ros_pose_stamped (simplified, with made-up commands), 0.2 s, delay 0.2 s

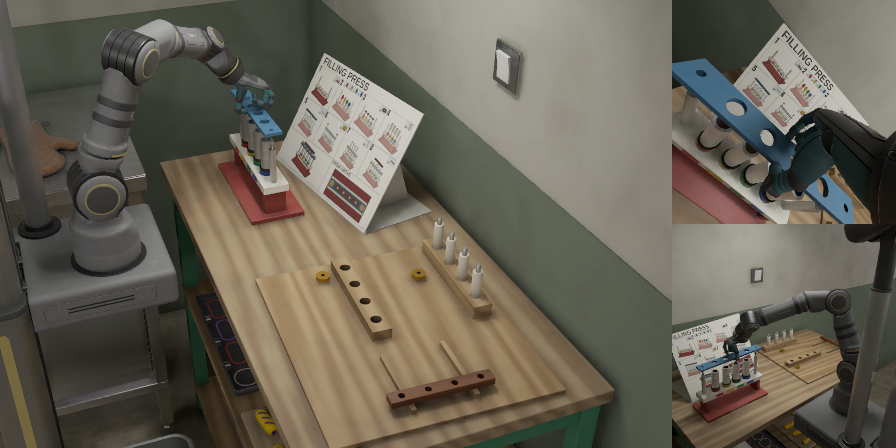R 462 281 211, 0 0 -100, 100 -1 0, 23, tips 13 15 91, 14 62 92, 5 38 52. Base. Camera -38 -1507 1085, 31 78 -54, 93 -37 0
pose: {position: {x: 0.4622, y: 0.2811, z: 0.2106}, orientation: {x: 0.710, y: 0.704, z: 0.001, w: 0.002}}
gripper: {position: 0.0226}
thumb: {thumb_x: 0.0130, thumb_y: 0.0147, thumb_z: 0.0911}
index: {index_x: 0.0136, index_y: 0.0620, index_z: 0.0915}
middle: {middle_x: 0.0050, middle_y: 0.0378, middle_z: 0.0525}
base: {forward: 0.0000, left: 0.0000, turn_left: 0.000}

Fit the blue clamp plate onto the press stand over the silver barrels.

pose: {position: {x: 0.4626, y: 0.2808, z: 0.2052}, orientation: {x: 0.710, y: 0.704, z: 0.013, w: -0.013}}
gripper: {position: 0.0077}
thumb: {thumb_x: 0.0140, thumb_y: 0.0285, thumb_z: 0.0872}
index: {index_x: 0.0157, index_y: 0.0482, index_z: 0.0866}
middle: {middle_x: 0.0050, middle_y: 0.0378, middle_z: 0.0524}
base: {forward: -0.0001, left: 0.0001, turn_left: 0.000}
